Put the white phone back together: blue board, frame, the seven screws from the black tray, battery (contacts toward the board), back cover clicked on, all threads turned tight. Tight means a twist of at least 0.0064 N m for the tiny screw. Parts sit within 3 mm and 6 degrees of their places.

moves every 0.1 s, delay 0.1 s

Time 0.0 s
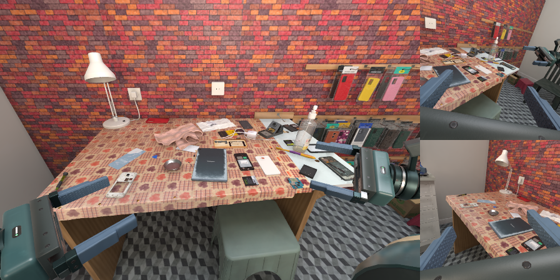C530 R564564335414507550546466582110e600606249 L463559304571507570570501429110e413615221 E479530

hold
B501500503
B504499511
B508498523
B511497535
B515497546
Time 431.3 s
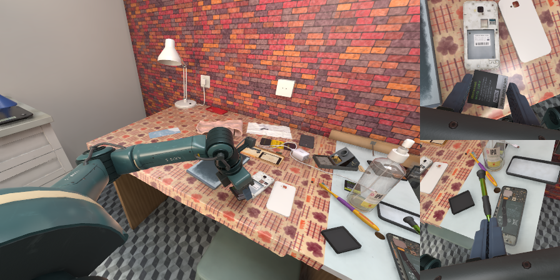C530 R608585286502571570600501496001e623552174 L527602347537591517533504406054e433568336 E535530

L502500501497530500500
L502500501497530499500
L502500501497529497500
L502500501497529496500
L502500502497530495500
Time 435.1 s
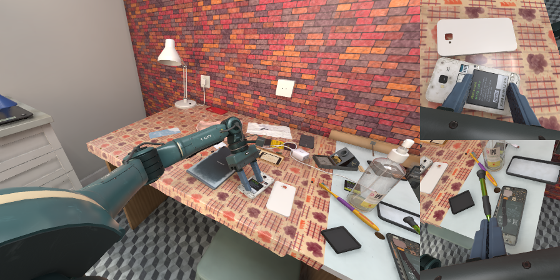C530 R608585286502571570600501496001e623552174 L540610360537582456423501436053e460571339 E535530

hold
L500500500
hold
hold
L500493500
L500486500
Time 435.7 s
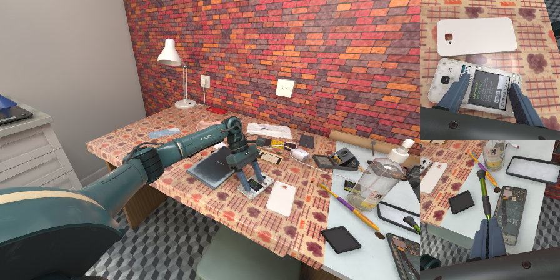C530 R608585286502571570600501496001e623552174 L540610360537582457423502436061e459571339 E535530

L502483499500496501500
L504485497501491504500
L507488495502482507500
L509491493503474510500
L510493492503469510500
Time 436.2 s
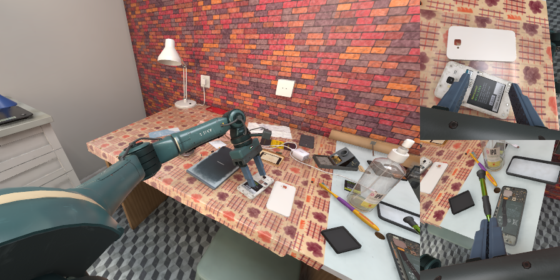C530 R608585286502571570600501496001e623552174 L543603358538587468440497420061e456567340 E535530

L510492491503468508500
L510493491503468506500
L510493491503468505500
L510494492503467504500
L510494492503467502500
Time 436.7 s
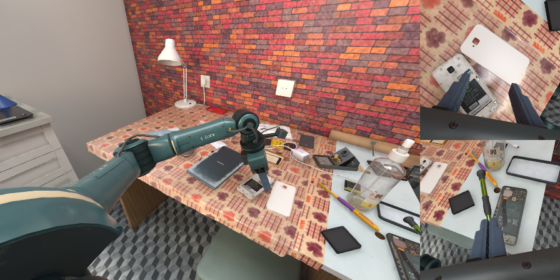C530 R608585286502571570600501496001e623552174 L548599353539592497494499400061e455565341 E535530

L510496491503467500500
L510498491503468498519
L509500491504468497500
L508502492504468496500
L509504492504468494500
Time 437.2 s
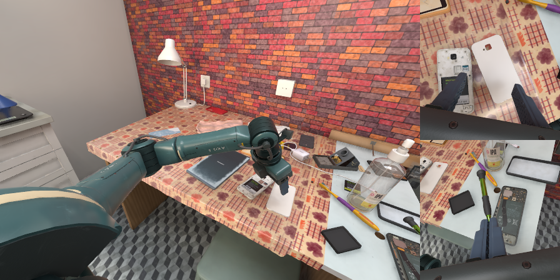C530 R608585286502571570600501496001e623552174 L553598349535590526550505414079e461566341 E535530

L509505492504468492500
L508506492505469490500
L507507493505473490500
L505505496503483494500
hold
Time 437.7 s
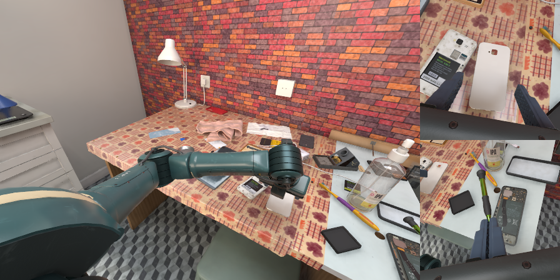C530 R608585286502571570600501496001e623552174 L557601345530582548585500447080e469572338 E535530

L500500500
L499500500500500500500
hold
L501502501
L505512505501500501500
L508521510
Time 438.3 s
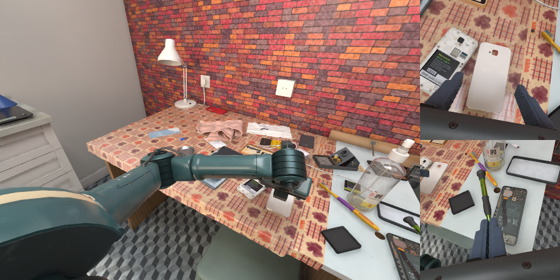C530 R608585286502571570600501496001e623552174 L557601346530582549585500448080e470572338 E535530

L507522510501500501500
L505518506501500501500
L503513502
L501510501
L500508500
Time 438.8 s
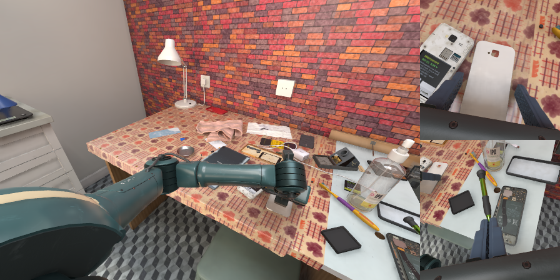C530 R608585286502571570600501496001e623552174 L560611349528582550585502448080e471575336 E535530

L500506500
hold
hold
L500502500500500500497
hold
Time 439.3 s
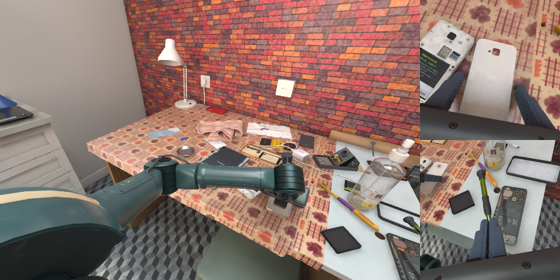C530 R608585286502571571600501496001e624552174 L560612349529582550585502448079e471576336 E535530

L499502500500500501497
hold
L499502501500500501497
hold
L498502501500500501497
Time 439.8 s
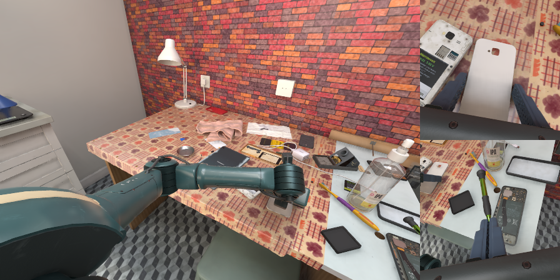C530 R608585286502571570600501496001e623552174 L560612349530581550585501448071e471576336 E535530

hold
hold
hold
L499493501
L498484501500500501497
L497475500500505501500
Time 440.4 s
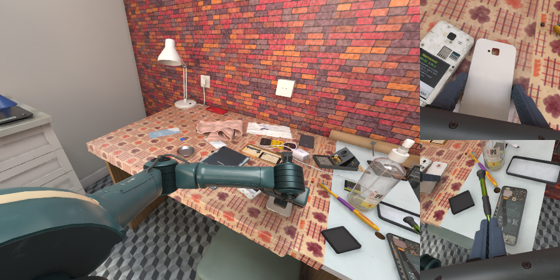C530 R608585286502571570600501496001e623552174 L560609349529582550585502448070e471575336 E535530

L495474499500511501500
L492481499500518500500
L489491498500522500500
L487501499500518500500
L488505500500510500500
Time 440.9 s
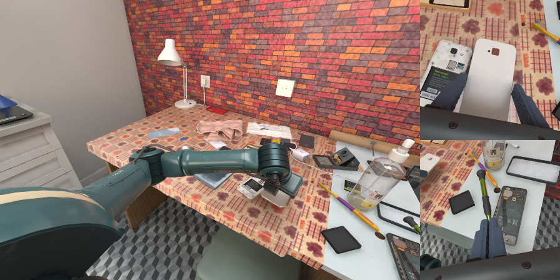C530 R608585286502571571600501496001e623552174 L556602348540582541568503427070e463571339 E535530

L493505500500504500500
hold
L500501500
hold
hold
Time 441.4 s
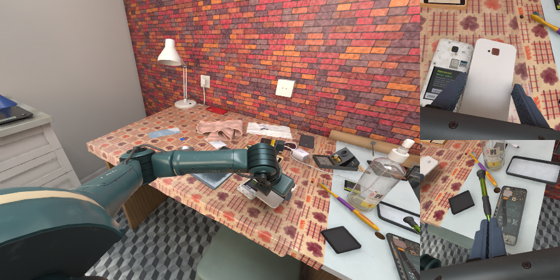C530 R608585286502571570600501496001e623552174 L553603348543582538564503423070e457571339 E535530

hold
L494500507
L487501516
L477502528
L473503533
L477505528
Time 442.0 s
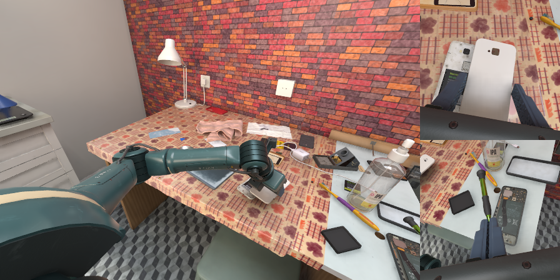C530 R608585286502571570600501496001e623552174 L546604356543582538564503423070e447570339 E535530

L486509517
L494511508
L498511503
L499509500
L500506500
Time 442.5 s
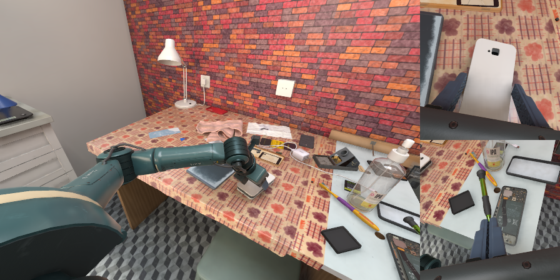C530 R608585286502571570600501496001e623552174 L541608363543582538564502423070e443570338 E535530

L500505500
L500505500
L500505500
L500504500
L500505500
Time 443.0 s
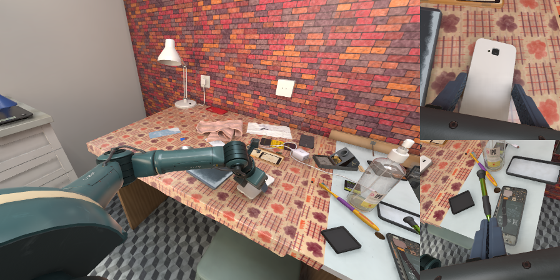C530 R608585286502571571600501496001e624552174 L541611363543582538564502423070e443571338 E535530

hold
hold
L500502499500500500494
L500500499500501500507
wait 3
L500499501
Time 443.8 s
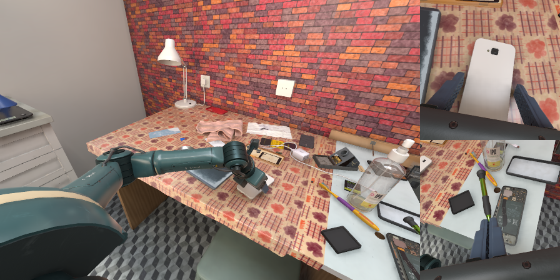C530 R608585286502571570600501496001e623552174 L541611363544582538563502423077e443571338 E535530

L500495500
L500492500500500500460
L502493502500500500460
L505496504500500500460
L506499505
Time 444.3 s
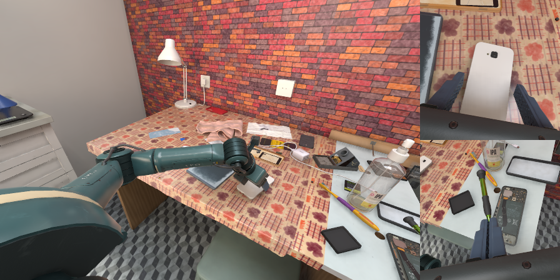C530 R608585286502571570600501496001e623552174 L542608363544582538563502422077e444570338 E535530

L506501505
L504503503500500500460
L501504501500500500461
L500506500
L500506500
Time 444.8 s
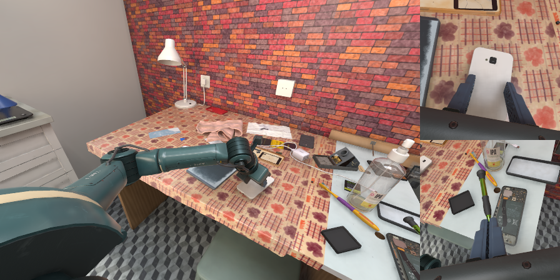C530 R608585286502571570600501496001e623552174 L544609365544582538563502422040e446571338 E535530

L500506500
L499508501
L499510501
L499512501
L499514501
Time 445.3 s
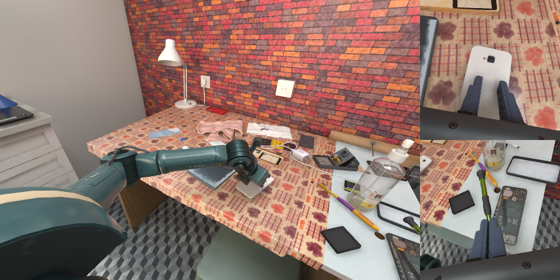C530 R608585286502571571600501496001e624552174 L544610365545581538563502422024e446572338 E535530

L499515501499499502500
L499516501
hold
hold
L499510501
L499506501
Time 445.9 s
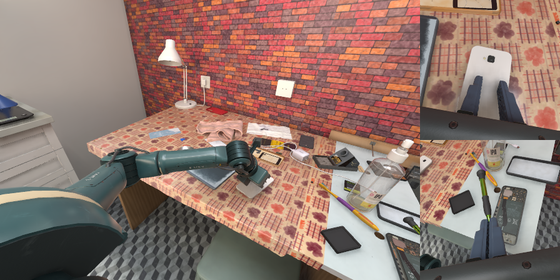C530 R608585286502571571600501496001e624552174 L544610365545581539563502423024e446572338 E535530

L499501501e501495502
L499496501
L499490500
L499485499500500500536
L498482498
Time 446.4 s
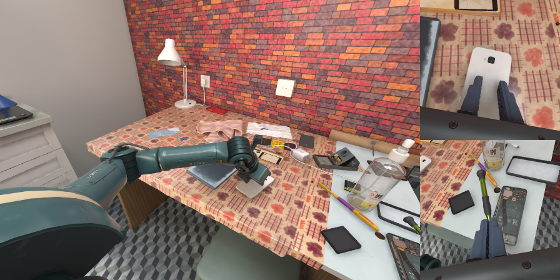C530 R608585286502571570600501496001e623552174 L544608365543582538564502423024e446570339 E535530

L497480494501499499500
L491475483503496496500
L485471472505494493500
L483470469505493492500
L484473471505494493500
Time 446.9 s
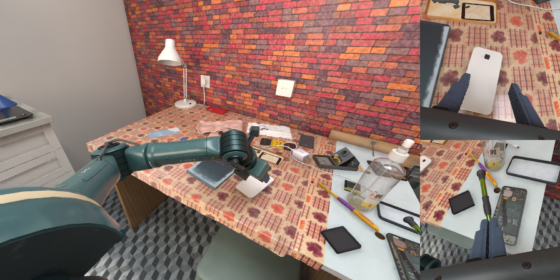C530 R608585286502571571600501496001e624552174 L538593355547575546569501428060e440567338 E535530

L488479478504495495500
L492485484503497496500
L496492492
hold
hold
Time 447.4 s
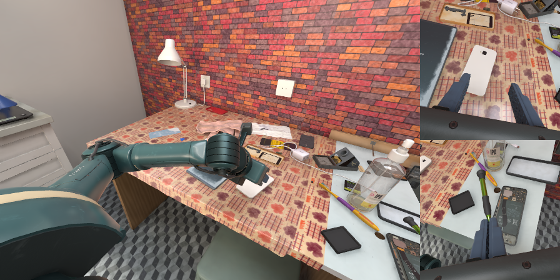C530 R608585286502571570600501496001e623552174 L534586348549570552573500431060e437566338 E535530

hold
B500501500
B499503500
B499506501
B498509501
B497512501
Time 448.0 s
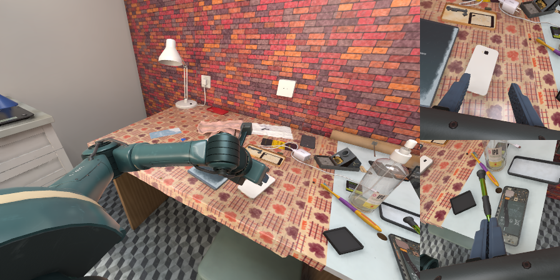C530 R608585286502571570600501496001e623552174 L534586348549570551573500431060e437566338 E535530

B496515501
B496518502
B496521502
B495524502
B494526503
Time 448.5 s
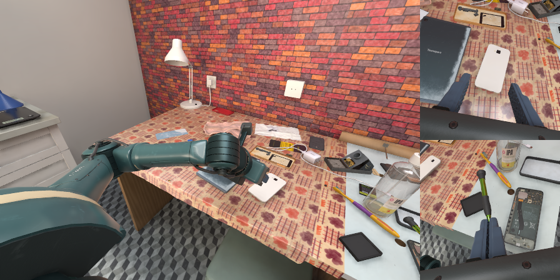C530 R608585286502571570600501496001e623552174 L534586348549570551572500431060e437566338 E535530

B493528503
B493530503
B493532503
B493535504
B492536504
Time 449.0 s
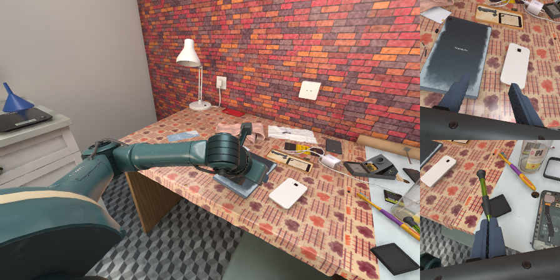C530 R608585286502571571600501496001e623552174 L534586348549570551572500431060e437566338 E535530

B491538504
B491538504
B491540504
B491540504
B491541504
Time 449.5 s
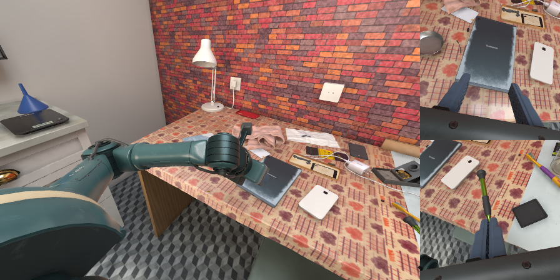C530 R608585286502571570600501496001e623552174 L534587348549570551572500431060e437566338 E535530

B491541504
B491541504
B490541504
B490541504
B491540504
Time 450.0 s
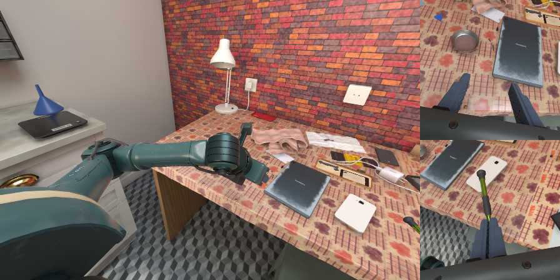C530 R608585286502571570600501496001e624552174 L534586348549570551572500431060e437566338 E535530

B492539504
B492537504
B492536504
B492535503
B492533503
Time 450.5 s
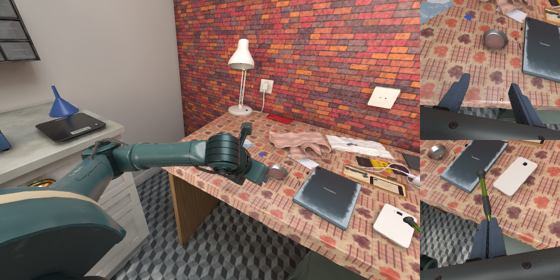C530 R608585286502571570600501496001e625552173 L534586348549570551572500431060e439566337 E535530

B493531503
B494528503
B494526503
B494524503
B495522502
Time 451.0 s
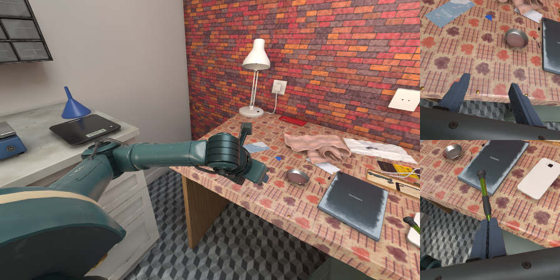C530 R608585286502571570600501496001e625552173 L534587348549570551572500431060e438566338 E535530

B496519501
B497515501
B497512502
B498509501
B499507501
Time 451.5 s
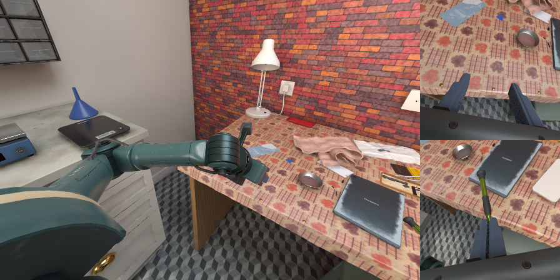C530 R608585286502571570600501496001e624552173 L534587348549570551572500431060e438566338 E535530

hold
B500501503
B500499510
B500499520
B501499531
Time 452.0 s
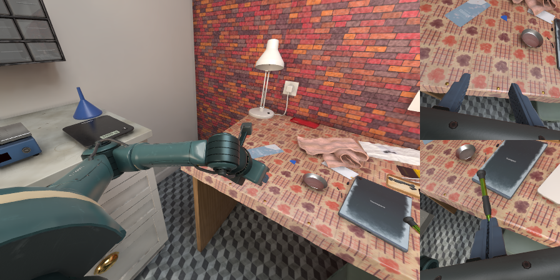C530 R608585286502571571600501496001e623552173 L534586348549570551572500431060e438566339 E535530

B502499540
B503498550
B503498558
B503498565
B503498571
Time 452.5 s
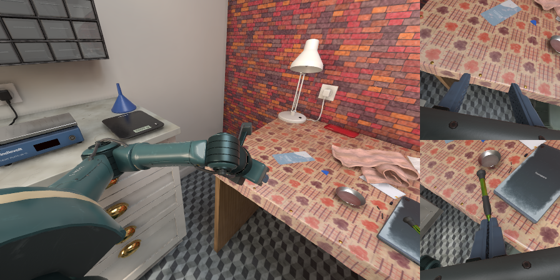C530 R608585286502571570600501496001e623552174 L534586348549570551572500431060e437566338 E535530

B503497577
B504497581
B504497582
B504497584
B504497583
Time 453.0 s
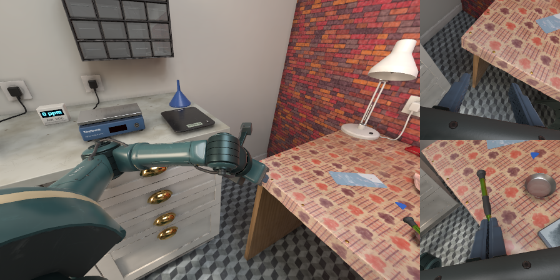C530 R608585286502571570600501496001e622552170 L534587348549570551572500431060e440566340 E535530

B504497582
B504497578
B503497574
B503497569
B503498562
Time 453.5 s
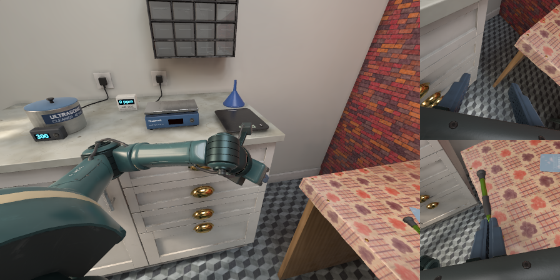C530 R608585286502571570600501496001e624552174 L534586348549570551572500431060e437566338 E535530

B503498554
B502498546
B501499537
B501499527
B501499516
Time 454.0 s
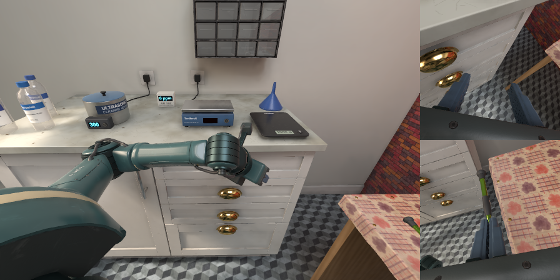C530 R608585286502571570600501496001e623552173 L534586348549570551572500431060e438566338 E535530

hold
hold
hold
hold
hold
E491500
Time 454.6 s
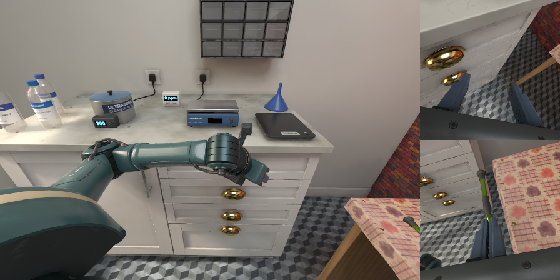C530 R608585286502571570600501496001e623552174 L534587348549570551572500431060e437566338 E535530

E468501
E434503
E400506
E373507
E359508
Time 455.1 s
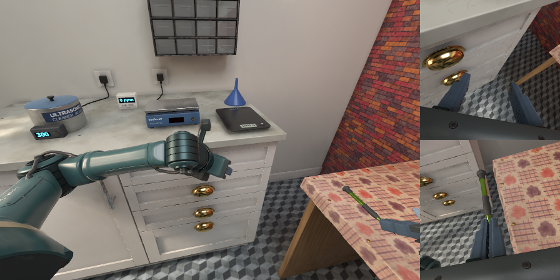C531 R582584319478571567595501531001e635552219 L492586352529570565592500460060e404566310 E515532

E360508
E375507
E404506
E441503
hold
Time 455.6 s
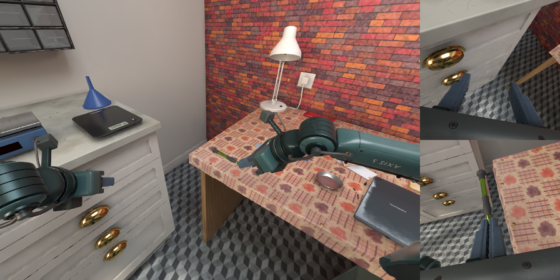C533 R516584349444571542561501580001e617551297 L423585325486570570598500520060e375565240 E480534

hold
hold
hold
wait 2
R495503514497512498500
R490507528495524496500
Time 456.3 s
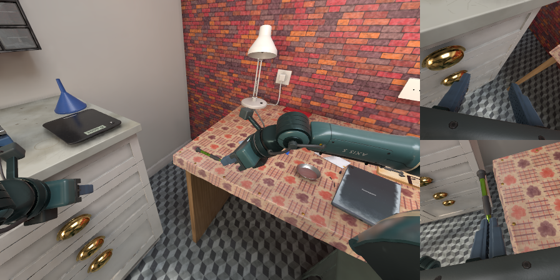C533 R512584349442571540557501582001e614551302 L419585322484570569597500523060e375565235 E478534

R487508535495531495500
R488508536496533496500
R488507536498534497500
R488507536500534497500
R488507535502534498500
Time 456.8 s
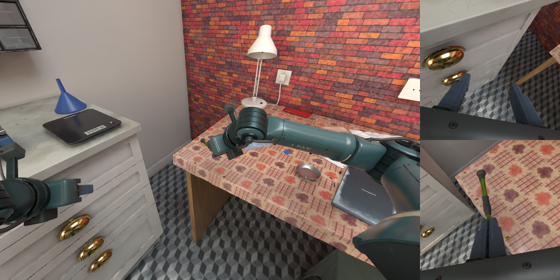C533 R505588368476578558593501537001e588561322 L419585322484570569597500523060e375565235 E478534

R488507535504534499500e447506520
R488507534506533499500e447500517
R488508533507531499500e449493514
R487513534507524500500e455487511
R485519536506517500500e459492506
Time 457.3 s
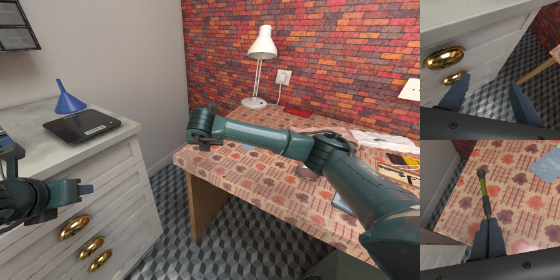C533 R499592385514573566598499480001e561560330 L419585322484570569597500523060e375565235 E478534

R484526535
R484530531501502500500
R490527522e479504499
R495520511e490499500
R499514504e497499500
